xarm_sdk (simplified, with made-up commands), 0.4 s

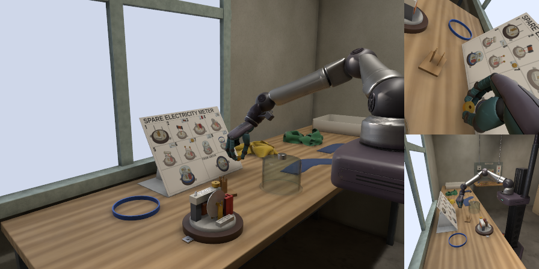R 587 -62 96, 0 0 -100, 53 85 0, 15, tips 15 31 124, 24 60 125, 6 62 125, -10 42 56, -22 42 51. Base. Camera -126 844 439, 69 -69 -21, -71 -71 -2
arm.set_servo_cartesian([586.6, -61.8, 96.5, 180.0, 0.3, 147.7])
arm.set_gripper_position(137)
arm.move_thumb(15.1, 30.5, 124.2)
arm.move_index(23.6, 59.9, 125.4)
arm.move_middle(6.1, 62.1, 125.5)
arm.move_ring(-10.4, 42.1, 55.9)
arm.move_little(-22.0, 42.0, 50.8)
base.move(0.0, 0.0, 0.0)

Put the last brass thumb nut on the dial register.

arm.set_servo_cartesian([547.1, 34.9, 113.3, 179.8, 0.2, 178.2])
arm.set_gripper_position(6)
arm.move_thumb(17.4, 51.6, 117.0)
arm.move_index(21.7, 49.2, 121.5)
arm.move_middle(6.0, 51.6, 121.2)
arm.move_ring(-10.6, 42.4, 55.8)
arm.move_little(-21.3, 41.1, 51.4)
base.move(0.0, 0.2, 0.0)
